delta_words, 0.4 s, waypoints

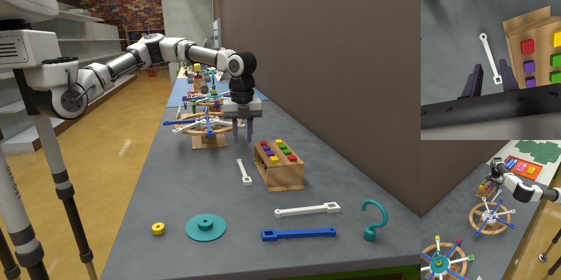R 82 299 766, 0 100 1, 100 0 0, 30. Base. Camera 402, -2 36 93, 100 6 0

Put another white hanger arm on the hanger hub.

R left 1 down 54 near 8 ccw 5
